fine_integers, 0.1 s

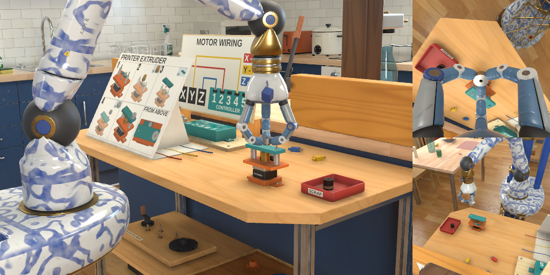R 370 -301 115, -1 0 -100, -13 99 0, 19, tips 0 -19 132, 15 8 132, -15 8 132. Base. Camera -508 -945 375, 72 66 -22, 68 -74 -3
36996,-30064,11505,2072,-31253,26,1930,0,-1878,13187,1536,792,13217,-1478,820,13170,0,0,0

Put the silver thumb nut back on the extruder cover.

40731,-28586,11841,8199,-30288,-53,429,0,-1592,13004,775,387,12790,-891,594,12863,8,-18,0
